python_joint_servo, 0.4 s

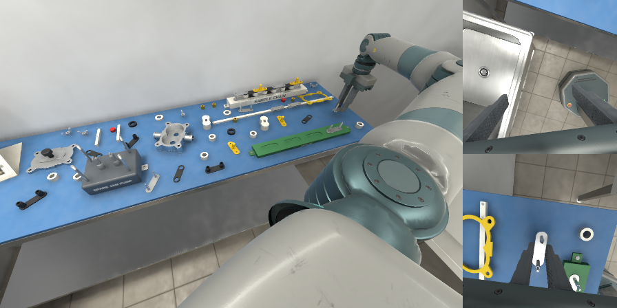R joints 94 100 -100 60 -88 84 -104, 268 -910 46, 0 0 -100, -90 44 0, 22. L joints -10 118 23 110 120 -90 28, 451 473 307, 0 0 -100, 0 -100 0, 128. Torso joints 710. Base. Head -44 49. Camera 109 -56 552, 46 -45 -76, -70 -72 0
right.servo_j([1.648, 1.740, -1.747, 1.040, -1.530, 1.474, -1.812])
right.gripper.move(0.022)
left.servo_j([-0.183, 2.068, 0.396, 1.922, 2.092, -1.564, 0.497])
left.gripper.move(0.128)
torso.move(0.710)
base.move(0.000, 0.000, 0.000)
head.move(-0.773, 0.863)

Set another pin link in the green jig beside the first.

right.servo_j([1.716, 1.901, -1.652, 1.557, -1.618, 1.626, -1.456])
right.gripper.move(0.000)
left.servo_j([-0.186, 2.067, 0.396, 1.924, 2.090, -1.561, 0.498])
torso.move(0.712)
head.move(-0.770, 0.863)
